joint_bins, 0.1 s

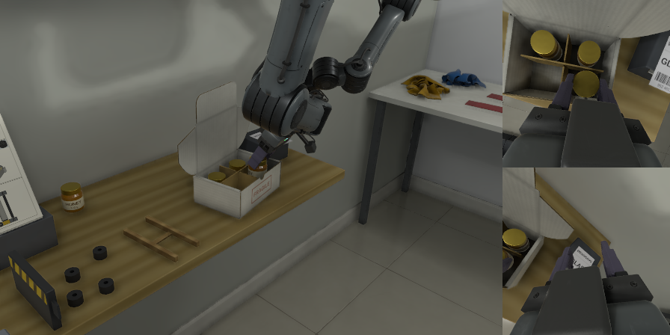R joints 24 48 -99 108 61 -46 0, 402 -210 202, 82 -1 -57, 40 -71 58, 54. L joints 15 6 -87 78 41 -65 49, 339 -60 98, 52 0 -85, 0 -100 0, 47. Torso joints 737. Base. Camera -240 935 660, 46 -76 -46, -85 -53 3

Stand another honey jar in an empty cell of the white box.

128 128 128 128 128 128 128 148 126 126 130 121 124 134 130 122 128 128 128 128
